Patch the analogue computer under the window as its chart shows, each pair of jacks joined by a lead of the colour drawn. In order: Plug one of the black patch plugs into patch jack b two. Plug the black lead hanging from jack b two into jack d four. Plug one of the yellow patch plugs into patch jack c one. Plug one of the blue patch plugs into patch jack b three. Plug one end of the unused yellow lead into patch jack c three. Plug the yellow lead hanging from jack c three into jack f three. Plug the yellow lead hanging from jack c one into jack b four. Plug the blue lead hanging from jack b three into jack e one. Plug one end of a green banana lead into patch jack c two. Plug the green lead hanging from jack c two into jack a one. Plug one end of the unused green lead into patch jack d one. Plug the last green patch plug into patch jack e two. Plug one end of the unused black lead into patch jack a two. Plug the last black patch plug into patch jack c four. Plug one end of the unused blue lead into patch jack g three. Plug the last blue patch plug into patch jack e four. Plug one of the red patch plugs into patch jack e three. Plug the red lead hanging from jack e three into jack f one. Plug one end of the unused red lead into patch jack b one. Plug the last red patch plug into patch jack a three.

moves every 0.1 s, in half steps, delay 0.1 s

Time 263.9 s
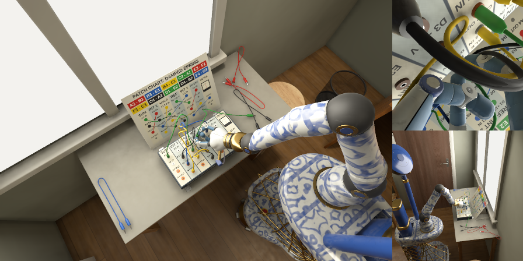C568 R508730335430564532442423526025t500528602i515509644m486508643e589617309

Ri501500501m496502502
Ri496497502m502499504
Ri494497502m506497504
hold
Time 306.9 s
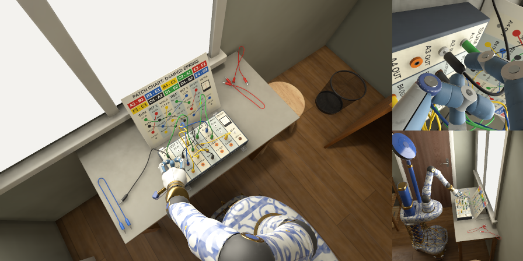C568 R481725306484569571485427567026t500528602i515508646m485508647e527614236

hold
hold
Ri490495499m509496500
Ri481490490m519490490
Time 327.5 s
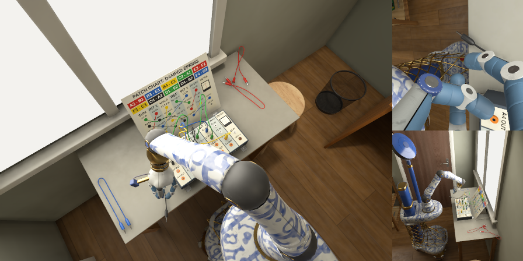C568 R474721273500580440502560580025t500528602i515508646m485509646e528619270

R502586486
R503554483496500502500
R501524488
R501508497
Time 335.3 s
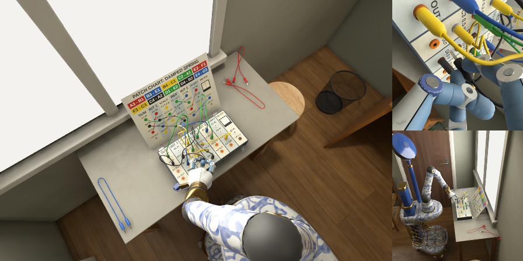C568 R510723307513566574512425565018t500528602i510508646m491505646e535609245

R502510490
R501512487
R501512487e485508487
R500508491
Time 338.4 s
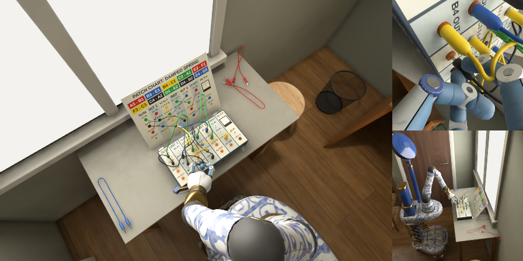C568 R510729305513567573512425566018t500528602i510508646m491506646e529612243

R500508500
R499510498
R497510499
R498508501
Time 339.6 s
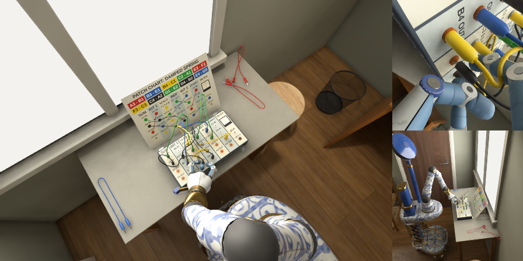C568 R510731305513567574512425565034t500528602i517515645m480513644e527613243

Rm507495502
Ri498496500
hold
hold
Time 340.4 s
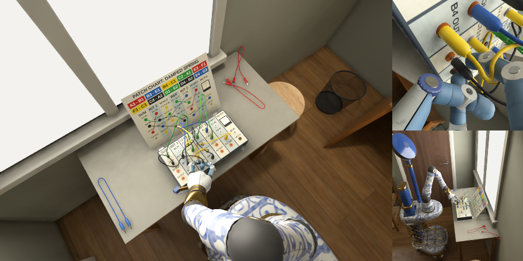C568 R510727305512567574512425566026t500528602i515509647m485509647e531611243

R500484504
hold
hold
hold
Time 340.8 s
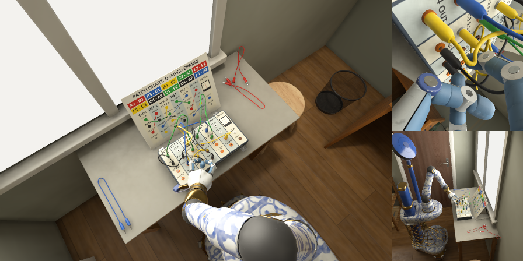C568 R510725306513566574512425565026t500528602i515509647m485509647e533609244

Ri492495500m508495500
Ri481489490m518489490
Ri483490490
Ri485491488m516491487
Ri479489483m522490483
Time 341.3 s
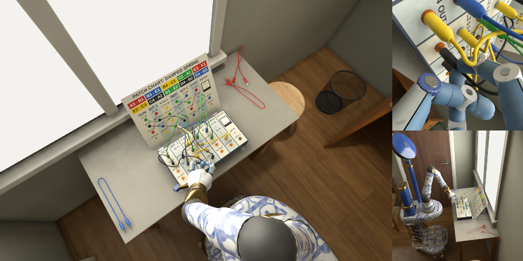C568 R510725306513566574512425565013t500528602i507503644m492503644e533609244

Ri478490482m523491482
Ri478491483m523493483
Ri478492484m523493484
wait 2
R500510496
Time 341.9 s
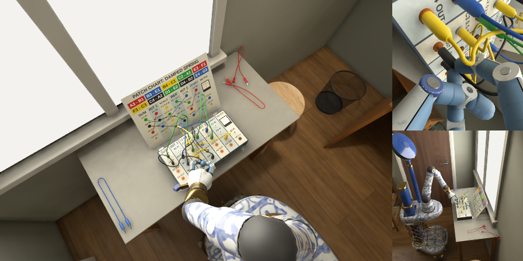C568 R510724306513566574512425565013t500528602i507501643m492501643e533609244

R498516496
R499522498
R500526500
R500530500
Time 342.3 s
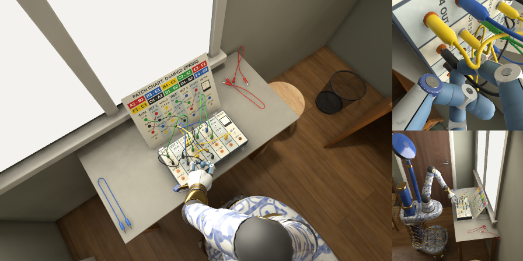C568 R510726306513566574512425565013t500528602i507505643m493504643e532610243

R498528501
hold
hold
hold
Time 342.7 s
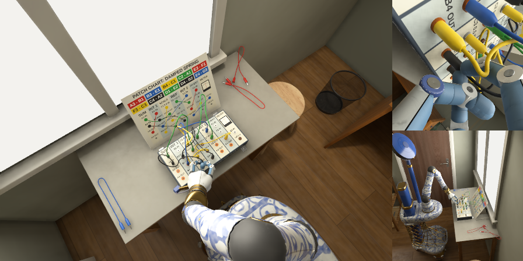C568 R510728305513565575512424564017t500528602i507509643m493507644e529612243

Ri507504498m493504498
R500520504i511506498m489506498
Ri512505498m488505498
Ri514505498m486506498
Ri503500502m495501502
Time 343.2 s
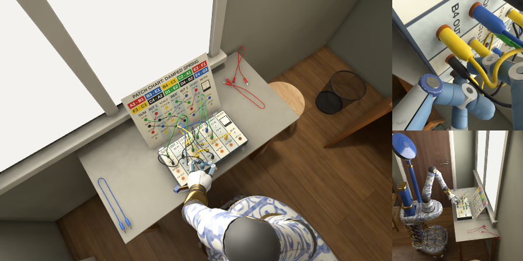C568 R510730306513566574512425565029t500528602i515513641m484512641e528613243

Ri497496504m503497504
Ri492493503m509494503
Ri495495503m506495503
Rm503497502
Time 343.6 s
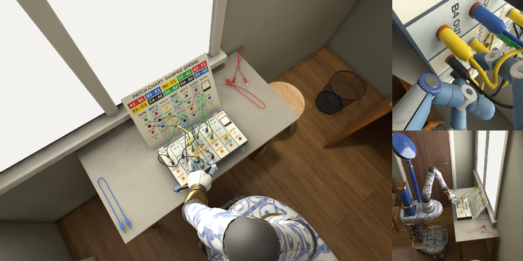C568 R510730306513566574512425565029t500528602i516511644m483511645e528613244

hold
hold
hold
R499488487
R495474474
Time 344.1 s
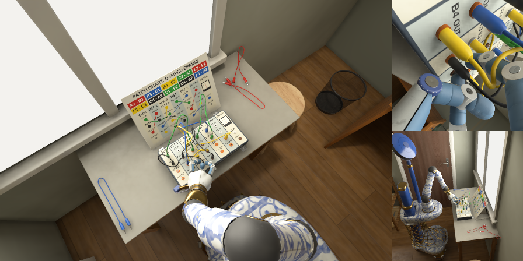C568 R510730306513566574512425565026t500528602i515509646m485509646e529612243

R494454463
R494434461
R496410471
R497394484
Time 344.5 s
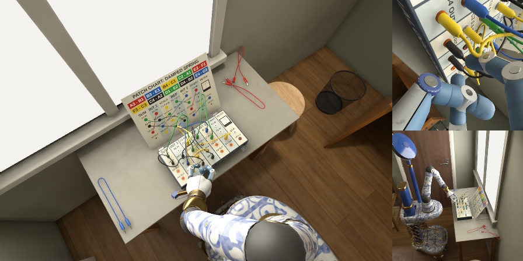C568 R509720299512567574512425566026t500528602i515510646m485509646e538607241

R499390494
R499394498
R500412500
R501434502
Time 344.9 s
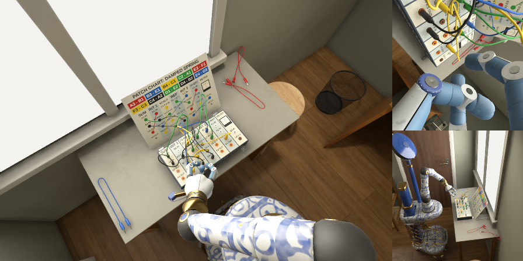C568 R509697296512567573512426566026t500528602i515509646m485509646e560600242

R499462503
hold
R498498501
hold
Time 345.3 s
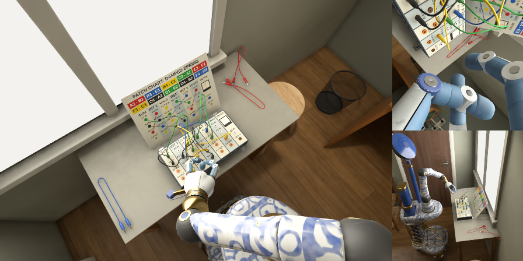C568 R509688296512567573512425566026t500528602i515509646m485509646e567599242

hold
B500504500
B500512500
B500520500
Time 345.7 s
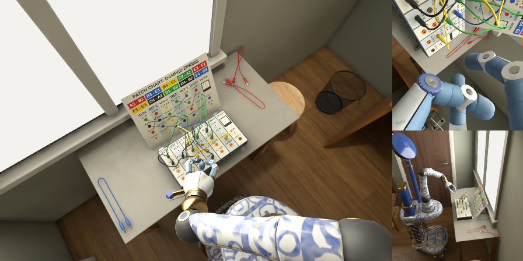C568 R507688295512567574512425565026t500528602i515509646m485509646e565599241

B500527500
B499533501
B499539501
B499543501
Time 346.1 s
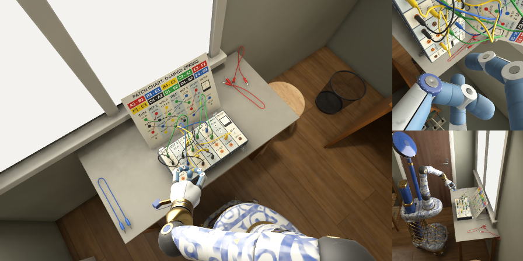C568 R495688287512566574511425565026t500528602i515509646m485509646e553599233

B500545500
B500546500
B500546501
B499544501
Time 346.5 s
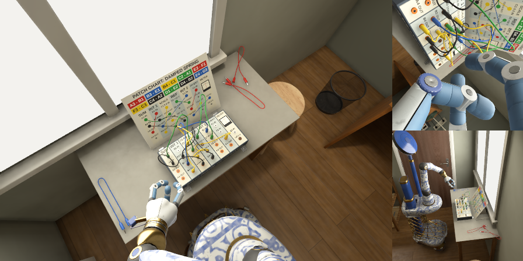C568 R480688276512566574511425565026t500528602i515509646m485509646e541599224

B499541501
B499537500
B500531500
B500524500
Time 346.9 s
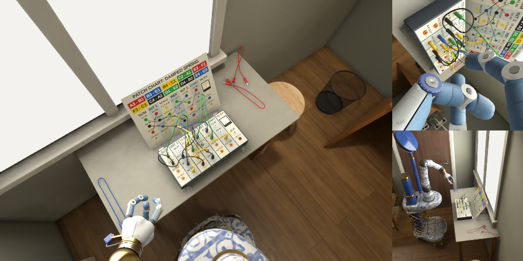C568 R465688265512566574511425565026t500528602i515509646m485509646e523599211

B500516500
B500508500
hold
hold
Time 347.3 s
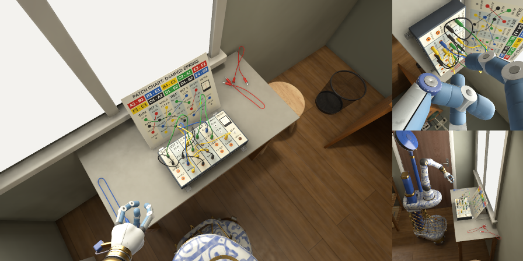C568 R461688262512566574511425565026t500528602i515509646m485509646e520599209

hold
hold
R492494501487498495500
R482496504468494488500
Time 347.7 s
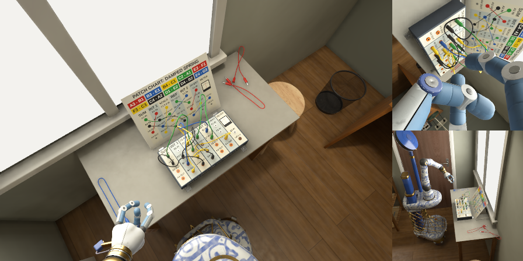C568 R461688262512567573511426566026t500528602i515509646m485509646e520599209

R467526504443490482500
R452560506425486479500
R442578508417482480500
R441582511414478484500
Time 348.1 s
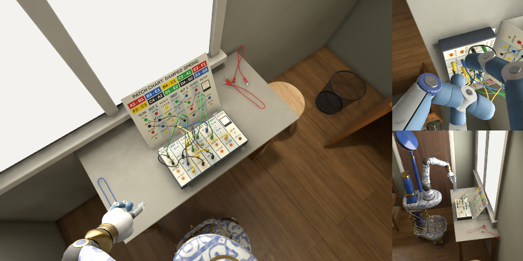C568 R451699262521593531493470595026t500528602i515509646m485509646e504602213

R441584511413476491500
R443586510412478496500
R445588509411478498500
R447590509413480502500
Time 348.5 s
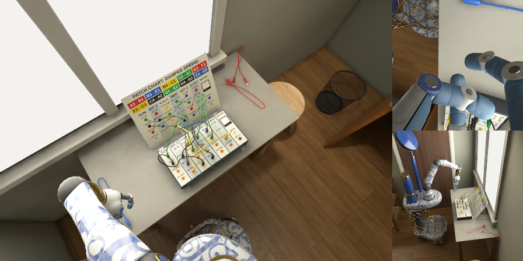C568 R440715263526594480478526594026t500528602i515509646m485509646e484614228

R457592506427486504500
R470590501445490505500
R489570490469496503500
R503546483
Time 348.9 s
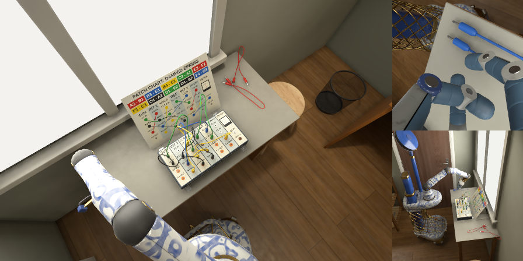C568 R432733262529575441468566568026t500528602i515509646m485509646e469643253

R507522486
hold
hold
R502500499
R503500497
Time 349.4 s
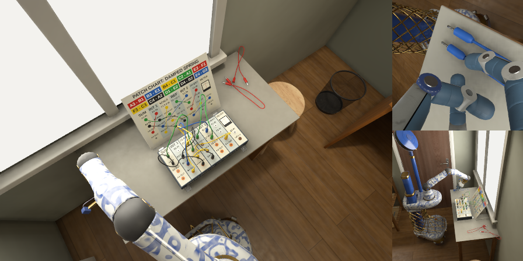C568 R433738260529574440468567567026t500528602i515509646m485509646e468647255

R508502490
R513504481
R517506475
R517510475500498500500
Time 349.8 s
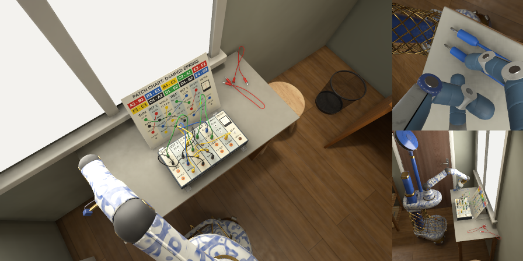C568 R434738258529574440468567567026t500528602i515509646m485509646e468645254

R511520482
R505528491
R503530497
R501526497
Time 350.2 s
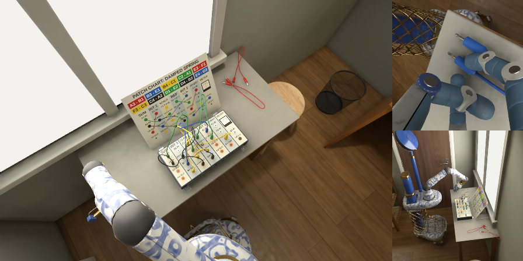C568 R437743254529574440468567567026t500528602i515509646m485509646e468644253

R501520497i501502502
Ri502508505m499508504
Ri503514506m497516506
Ri503520506m498521506
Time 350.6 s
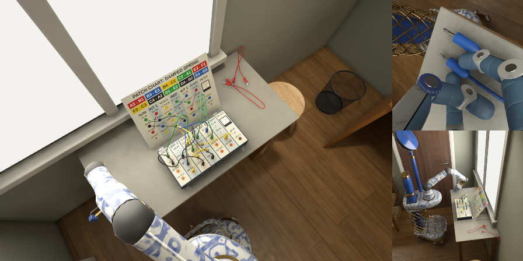C568 R437745254529575440468567567021t500528602i513502645m486502644e468646254

Ri506527506m497527505
Ri508530505m494529505
hold
hold
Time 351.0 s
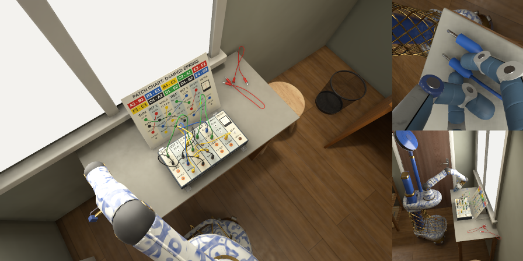C568 R437744254529574440468567567022t500528602i513506646m487506646e468645253

Ri500501500m501501500
Ri480489487m521489487
hold
Ri483495490m517495490
